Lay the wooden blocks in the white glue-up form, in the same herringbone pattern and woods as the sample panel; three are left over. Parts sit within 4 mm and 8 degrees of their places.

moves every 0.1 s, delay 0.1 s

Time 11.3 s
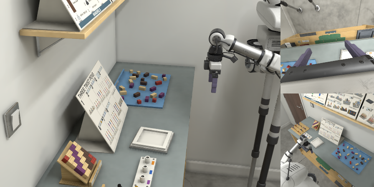C525 R583675642499600500494500400110e666650630

hold
B504502498
B514509494
B527517487
B539525482
B548529478
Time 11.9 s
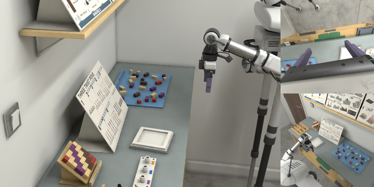C525 R574675641499600500491500400110e660650628

B551531477
B549530477
B542527480
B532520485
B519512491
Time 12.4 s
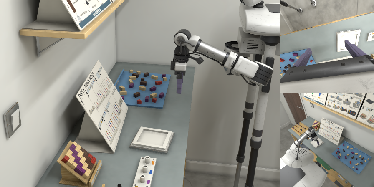C525 R543676639499600500484500401110e628650620

hold
hold
hold
hold
hold
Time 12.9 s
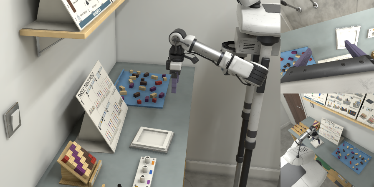C525 R540675639499600500483500401110e622650619

hold
hold
R498504506500496500460e501490503
R495511515500490500460e503482505
R490524534500478500460e494483505
R485536552500467500500e479494502
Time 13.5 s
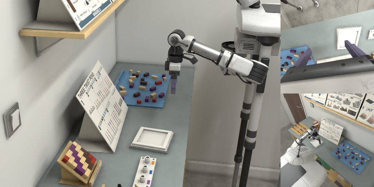C525 R539677642499600500489500401110e622647620

R480544564500460500460e465498502
R479546567500457500460e457493506
R479546569500456500461e450488511
R479544569500456501500e444492514
R479537567500457501500e438511513
